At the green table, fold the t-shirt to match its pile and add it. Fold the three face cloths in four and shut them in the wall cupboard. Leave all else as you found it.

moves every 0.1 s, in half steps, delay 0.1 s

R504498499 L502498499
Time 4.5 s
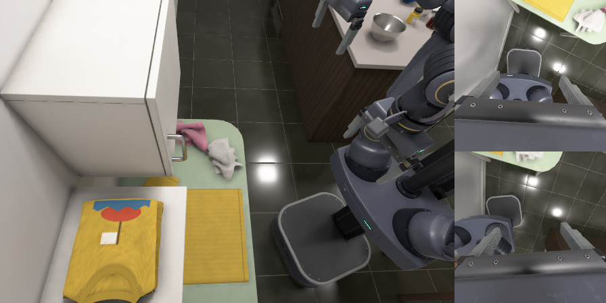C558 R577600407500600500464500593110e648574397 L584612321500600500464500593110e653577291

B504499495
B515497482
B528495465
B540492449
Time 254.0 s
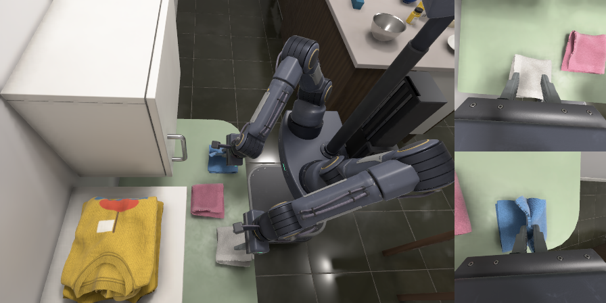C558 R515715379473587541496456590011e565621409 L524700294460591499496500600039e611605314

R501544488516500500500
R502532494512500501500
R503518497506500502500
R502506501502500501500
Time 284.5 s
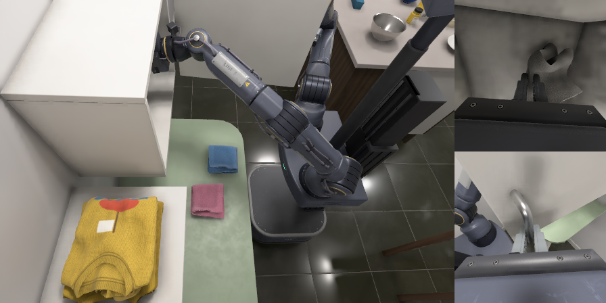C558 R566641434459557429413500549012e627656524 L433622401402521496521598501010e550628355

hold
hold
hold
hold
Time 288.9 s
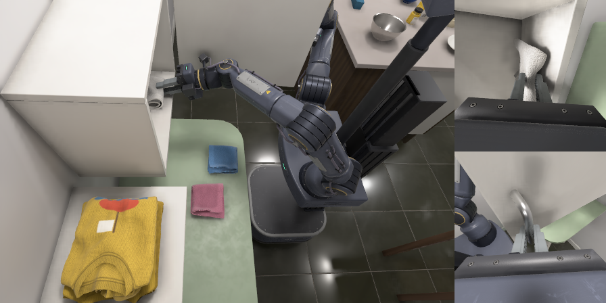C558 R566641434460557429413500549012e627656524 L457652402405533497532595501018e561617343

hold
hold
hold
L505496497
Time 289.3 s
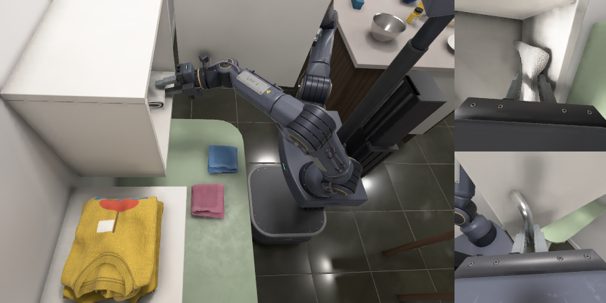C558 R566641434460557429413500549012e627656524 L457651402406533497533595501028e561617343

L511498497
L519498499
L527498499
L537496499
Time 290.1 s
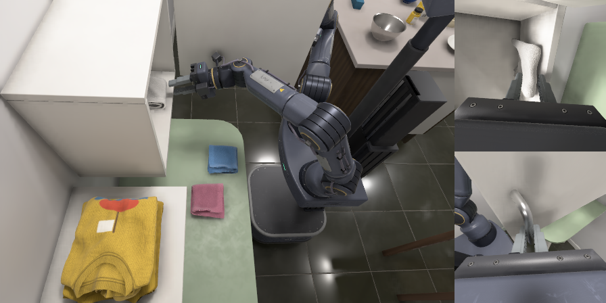C558 R566641434460557429413500549012e626656524 L469649402406534497534594501028e568612340

L538468487500498492500
L534460480501496488509
L522452473502494484500
L511448468501492482506e505498487
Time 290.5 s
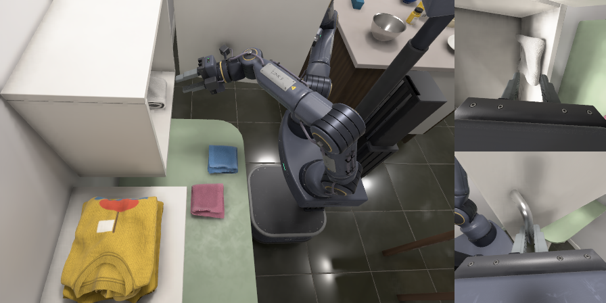C558 R566641434460557429413500549012e626656524 L475641398409542495542591503037e573609337

L509448467501490482500
L507456473502492484500
L507470481501494490500
L503486488500496494500
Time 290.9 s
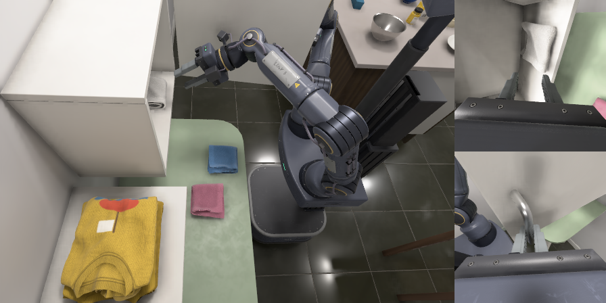C558 R566641434460557429413500549012e627657524 L477632393415552490552585506043e573609336

hold
L502498499500500500503
hold
hold
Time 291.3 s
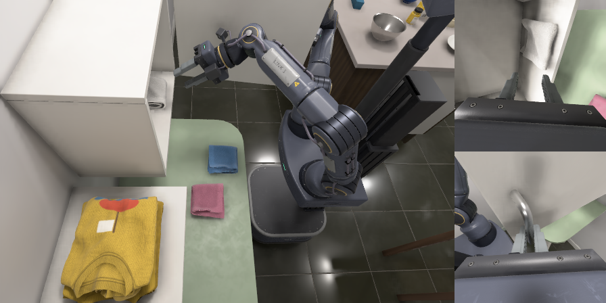C558 R566641434460557429413500549012e627656524 L477631392416553489553585506046e573609337

hold
hold
L496504499502502494500
L487512501504504486500
L479520503504504478500
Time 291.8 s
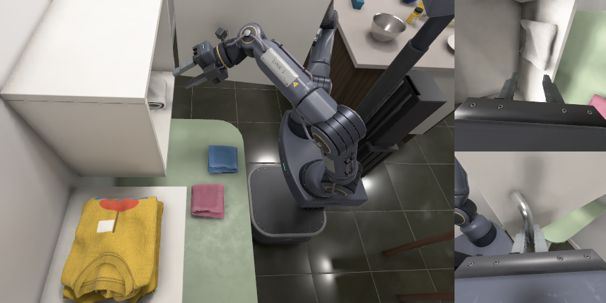C558 R566641434460557429413500549012e627656524 L475633393419558491557582506046e571610337

L474526506501506473500
L471530507501506471500
L471530507504506470500
L473528507503506472500
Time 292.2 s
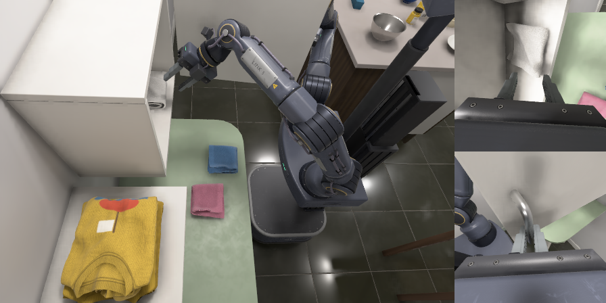C558 R566641434460557429413500549012e627657524 L468639395433574496574567505046e561617343

L476526506503506474497
L478528505502504478500
L479528503500502484496
L481528501499500487500
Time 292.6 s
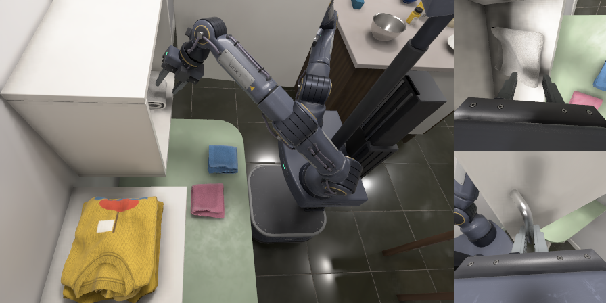C558 R566641434459557429413500549012e627656524 L463646396447585498585553503043e552625353

L481524501501498488500
L487518501500500492500
L494512500500500494500
hold
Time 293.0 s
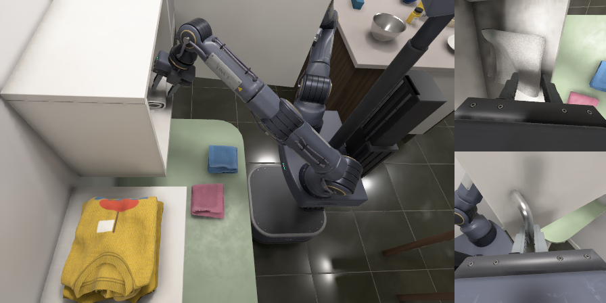C558 R566641434460557429413500549012e627656524 L460650397453588498588547503042e548632361

hold
hold
hold
L503500497
L503504497
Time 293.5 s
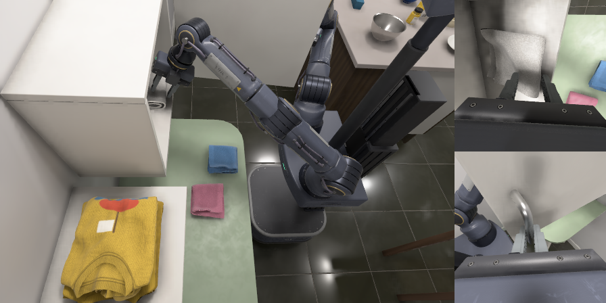C558 R566641434460557429413500549012e627656524 L460651397453588498588547503042e548632362

L502506499
L504508499501500498500
L504508499
L505508497
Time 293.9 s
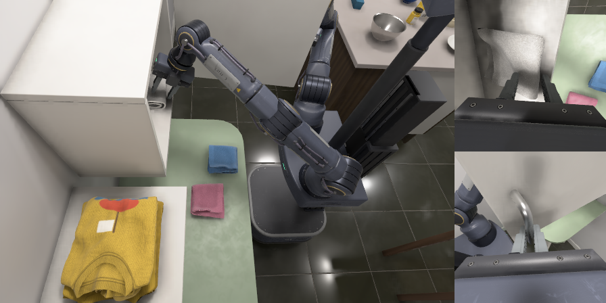C558 R566641434460557429413500549012e627656524 L460652397454589498589546503042e548632360

L505506497
L503502497501500498496
L501500498
L500502500501500496491
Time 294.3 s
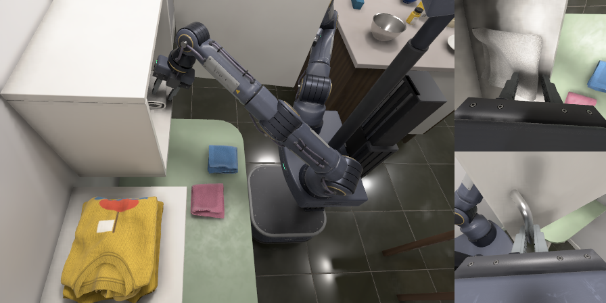C558 R566641434460557429413500549012e627656524 L460654397455589498589545503042e547632360

L499502498
L499502498500500500495
L497500497
L497500497499500502495
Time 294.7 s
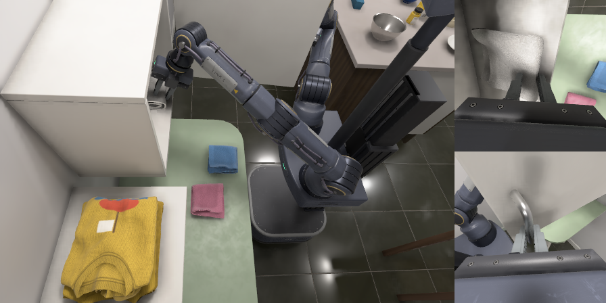C558 R566641434459557429413500549012e627656524 L459654397456590498590544503028e546634362

L498500499499500504500
L499500498501500504496
L499500496501500504500
L499500498501500504497
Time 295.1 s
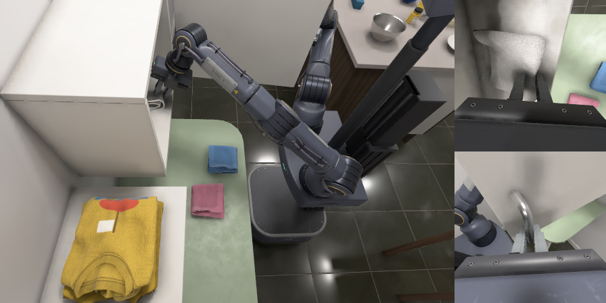C558 R566641434459557429413500549012e627656524 L458654397454589498588546503020e547633360

L499500498501500504500
L499500498500500506492
L499500498498500506491
L499502496498500506495
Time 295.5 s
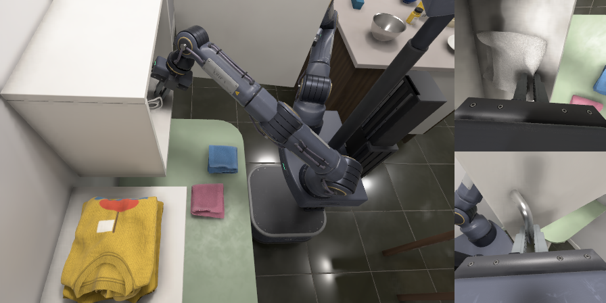C558 R566641434459557429413500549012e627656524 L457654397450587498586550503009e548631357

L501504498499500504495
hold
hold
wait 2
L503500497501500504500
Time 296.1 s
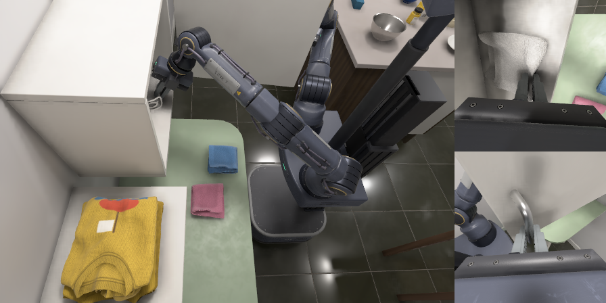C558 R566641434459557429413500549012e627656524 L457654397448585498585552503008e548630356

L505500497499500510500
L507498498498500514500
L508494500499500518500
L510494501500500523500e523474460
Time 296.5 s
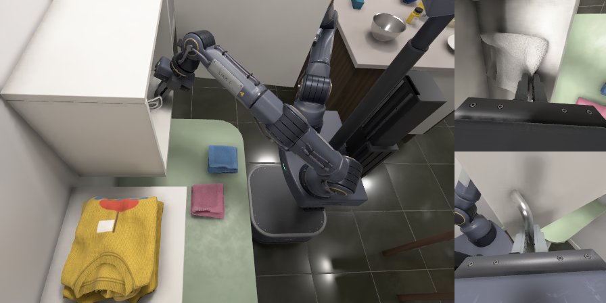C558 R566641434459557429413500549012e627656524 L458654397441581497581559503007e552625349

L514492502500500523500e524476463
L522492504500500523500
L530494506500502523500
L531494506498502522500
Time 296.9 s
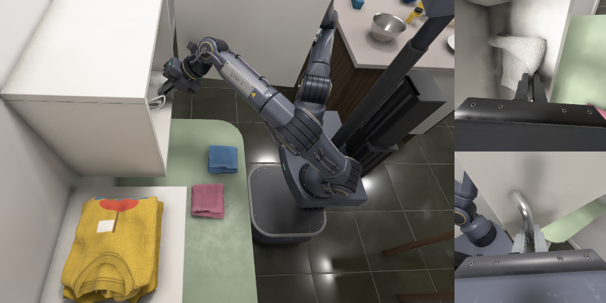C558 R566641434460557429413500549012e627657524 L461653398428569497569572503007e558619342

L530494506498500522500
L531494506498500522500
L534496505499500518500
L534496505500500515500
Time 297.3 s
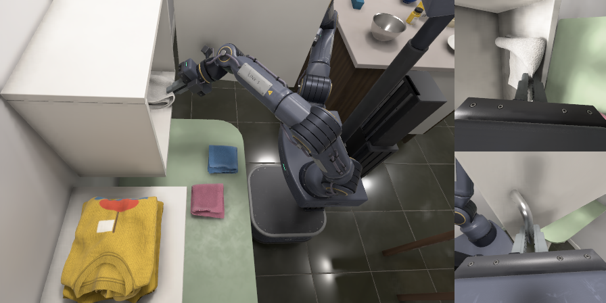C558 R566641434460557429413500549012e626656524 L467652400418557497557582502007e565614340

L533496507501500513500
L535496507499500510500
L533496507499500510500
L524496504
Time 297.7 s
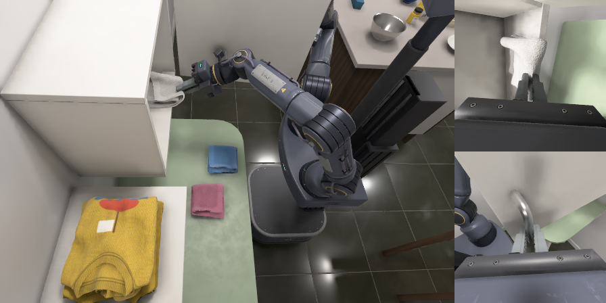C558 R566641434460557429413500549012e626656524 L475652402413549497549587502007e570611339

L516496500499500504500
hold
L504498499
hold
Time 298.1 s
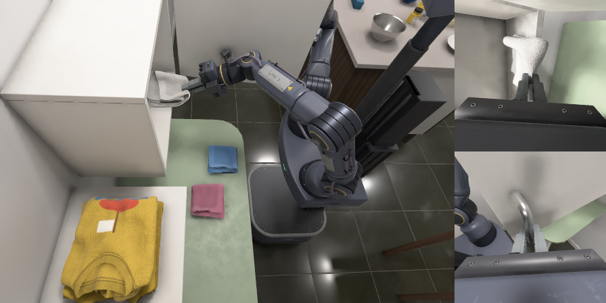C558 R566641434460557429413500549012e626656524 L477652402412547497547588501007e571610339

hold
L497498497
L493500496501500502500
L487502493
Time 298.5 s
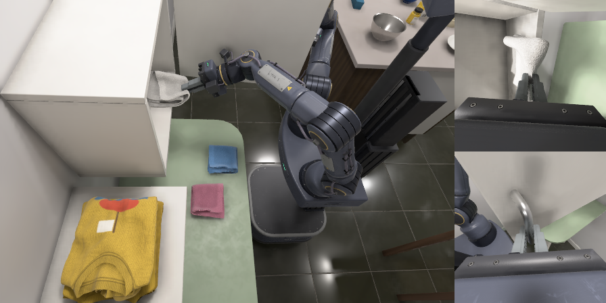C558 R566641434460557429413500549012e626656524 L476652402412547497547588502007e571610339

L484500492499500504500
L479500493
L479502493501500504500
L481504493
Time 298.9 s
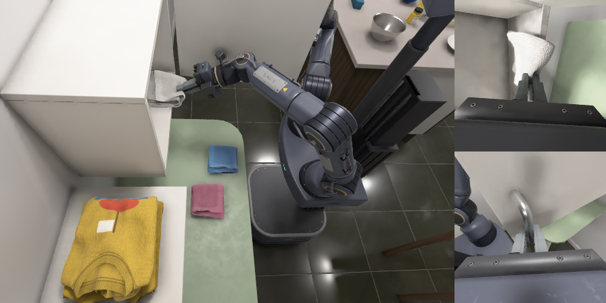C558 R566641434460557429413500549012e626656524 L472652401411545497545589501007e569612340

L482502491
L487502495499500502500
L493502496
hold
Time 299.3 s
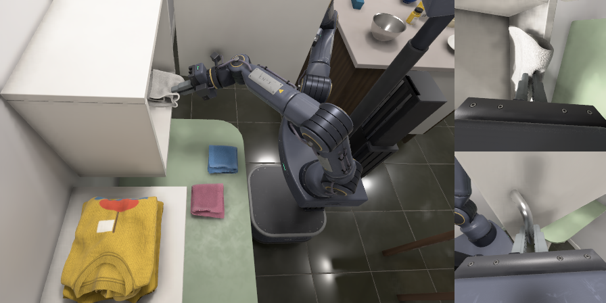C558 R566641434460557429413500549012e626656524 L469653400410544497544590501007e567612340

hold
L501500498
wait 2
L501496498
Re501496502 L501490498e495494497
Re503494503 L502482499e495484497
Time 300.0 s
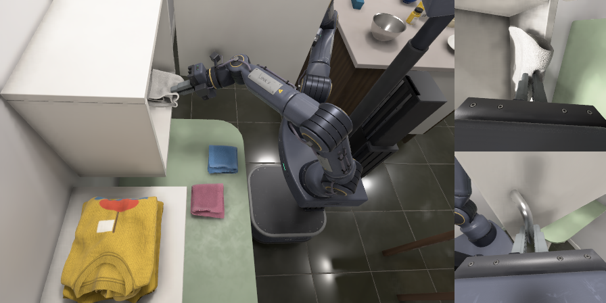C558 R566641434460557429413500549012e627656524 L468652400410544497544590501007e567612340

R502500499e505492503 L503476497e498474499
R502500499e507490504 L503470497e500470500
Re507488504 L502464499e500466500
Re507486504 L501460498e500462500
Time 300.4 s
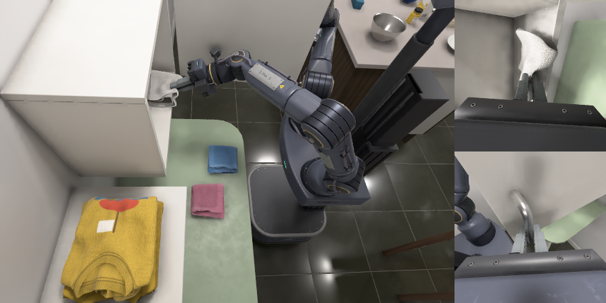C558 R566641434460557428413500549012e628654525 L468647400410544497544590501007e567606340

Re507486504 L501460496e500460500
Re509484504 L503460497e500460500
Re510484503 L503460497e500460500
Re508484502 L502460499e500462500
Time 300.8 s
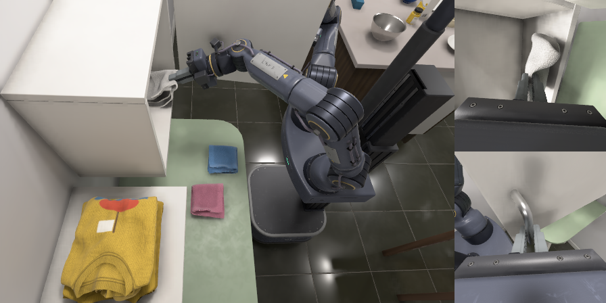C558 R566641434459556428413500549012e630652526 L468638400410544497544590501007e567597340

Re506486500 L502462499e499464502
R502498499e506486502 L501466498e500468500
Re506486500 L501470496e500472500
Re504488499 L503478497e500480500
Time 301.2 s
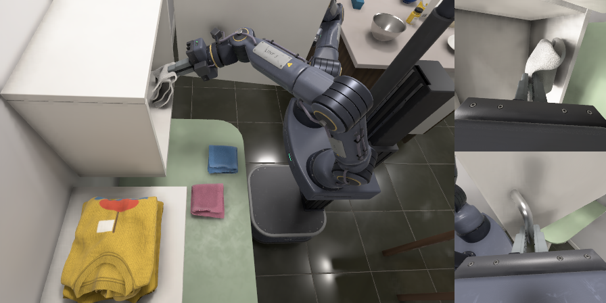C558 R566641434459557428413500549012e632650527 L468631400410544497544590501007e566590340

L503484497e502486501
hold
L502496499
hold
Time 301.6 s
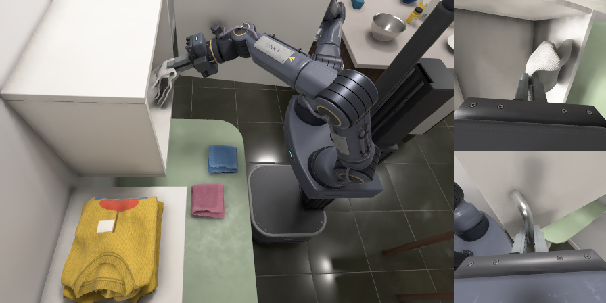C558 R566641434459557428413500549012e632650527 L468628400410544497544590501007e567588340

hold
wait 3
L499490498500500506500
L497482497499500510500
L495472497500500515500
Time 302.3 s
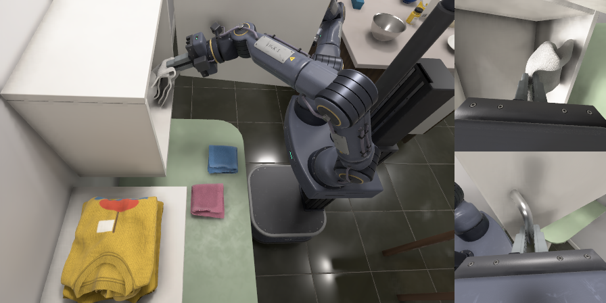C558 R566641434459557428413500549012e632650527 L468627400409541497541591501007e567588340

L493466496499500518500
L491466496499500520500
L485468496499500520500
L470476496500500516500
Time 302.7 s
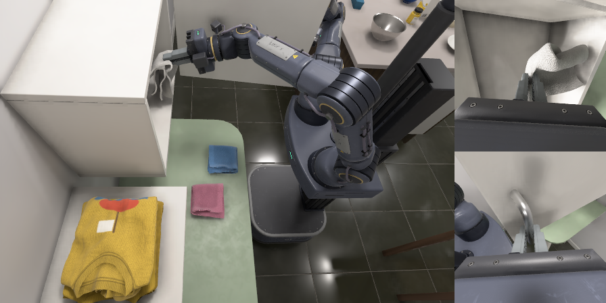C558 R566641434459557428413500549012e632650527 L465620400404528497528596501007e568587341

L458488495501500513500
L453496496501500511500
L452494496499500510500
L453494496499500510500
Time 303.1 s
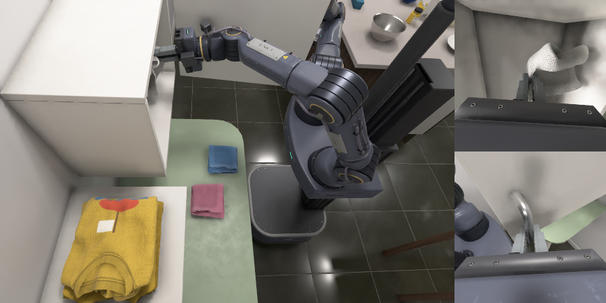C558 R566641434459557428413500549012e632650527 L454618400402521497521598501007e562591344

L453496496499500510500
L453498496
L453498496501500504500
L453498496
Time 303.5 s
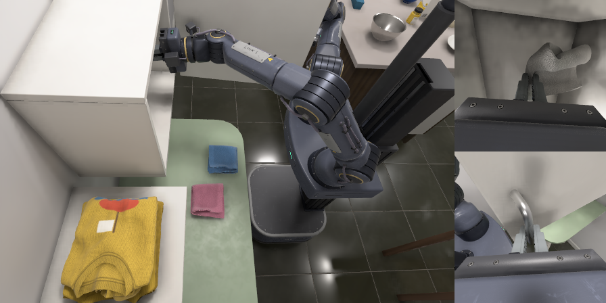C558 R566641434459557428413500549012e632649527 L443618400401516496516599501007e556596347

L453498496499500504500
L453498496
L453500496
L455500497501500504500
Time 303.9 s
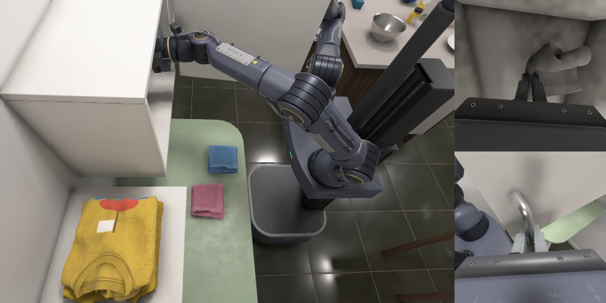C558 R566641434459557428413500549012e632649527 L432618399401515496515599500007e550602352

L455500497
L468498498
L482496497
hold
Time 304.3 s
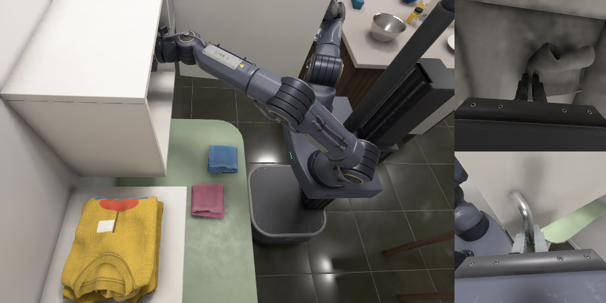C558 R566641434459557428413500549012e632649527 L425619399401514496514599501007e546608355

hold
hold
hold
hold
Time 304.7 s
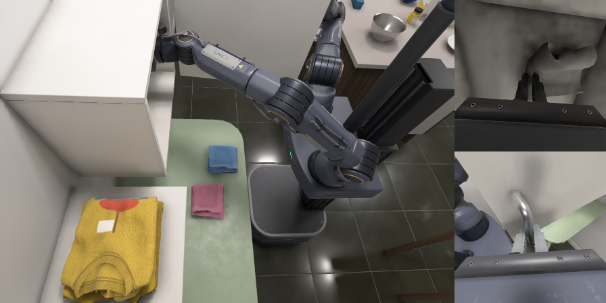C558 R566641434459557429413500549012e632649527 L425619399401514496514599501007e546608355

hold
hold
hold
hold
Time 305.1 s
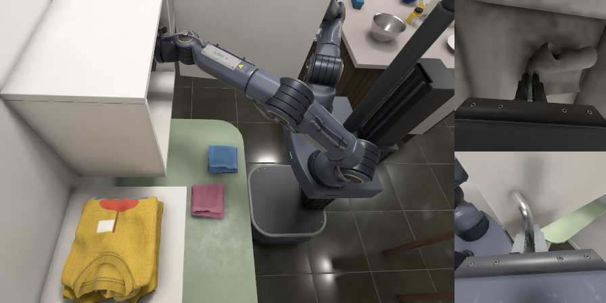C558 R566641434459557428413500549012e632649527 L425619399401514496514599501007e546608355

hold
hold
hold
L502504499
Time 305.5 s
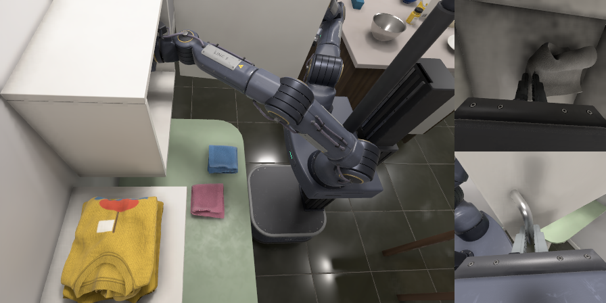C558 R566641434459557428413500549012e632649527 L425619399401514496514599501007e546608355

L503512497e495504495
L505520497e494504492
L507526498
L509528498
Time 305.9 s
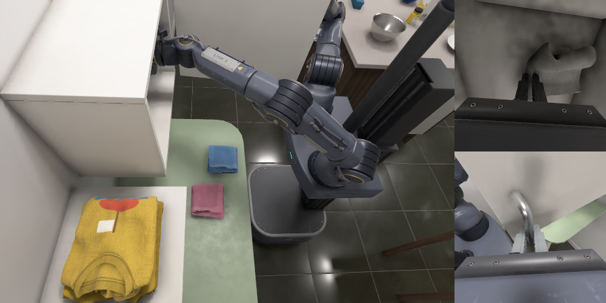C558 R566641434459557429413500549012e632649527 L425623399401514496514599501007e545608354

L511528499
L515526498
L519524497
L527520499
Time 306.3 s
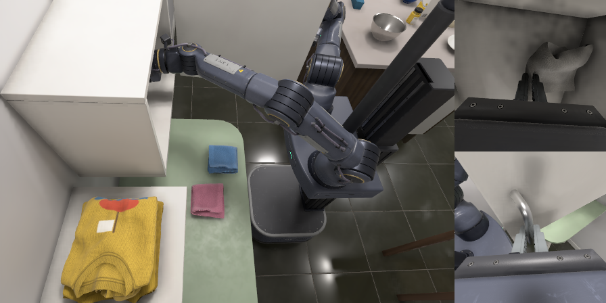C558 R566641434460557428413500549012e632649527 L428629399401513496513599501007e546607353

L533518498500500500500
L539514500501500498500
L541512500
L541514500501500498500
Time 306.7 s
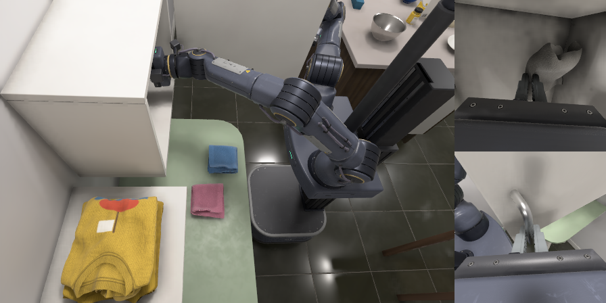C558 R566641434460557428413500549012e632649527 L436633400401514496514599501007e549603351

L542518498499500496500
L544518499500500494500
L545520501500500494500
L541520500502500492500
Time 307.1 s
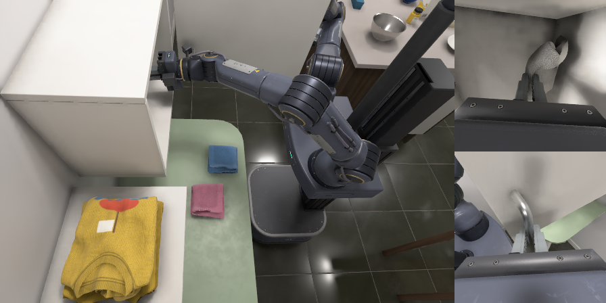C558 R566641434460557428413500549012e632649527 L445638400402518496518598500007e553599348

L539524500501500490500
L538526497501500490500
L537528499501500488500
L533526498502500486500e504496491
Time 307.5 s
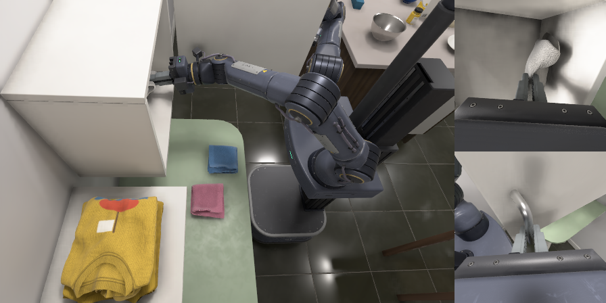C558 R566641434460557428413500549012e632649527 L453644400404526497526597501007e555597347

L531526500500500485500e503498490
L525528498500500485500
L521526499502500484500
L515518498501500488500
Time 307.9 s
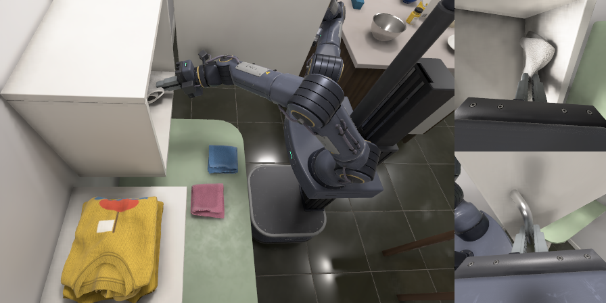C558 R566641434460557428413500549012e632649527 L458650401407537497537593502007e556596345

L511510497500500492500
hold
hold
hold
L497498497
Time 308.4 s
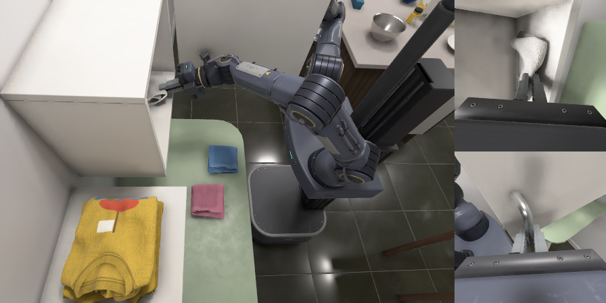C558 R566641434460557428413500549012e632649527 L459651401408540497540592501007e556596345

L490500497
L488502497
L490502497500500500509
L495498497
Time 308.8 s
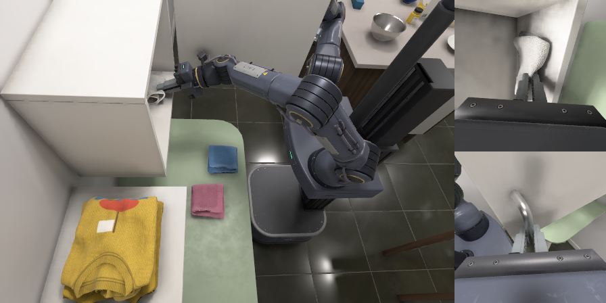C558 R566641434460557428413500549012e632649527 L457652401408540497540592501007e555597346

L499494498500500500516
L501494498
L502494499500500500509
L503494497
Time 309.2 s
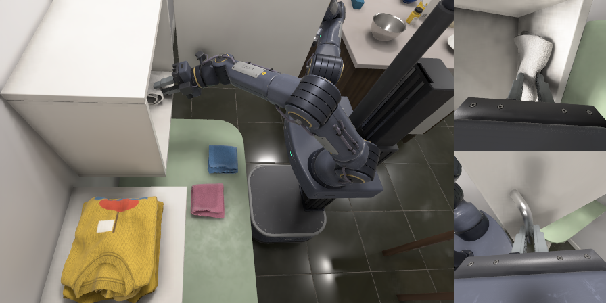C558 R566641434460557428413500549012e632649527 L456651401408540497540592501028e554597346

L505492497
L509494498
L517498498
L527500499
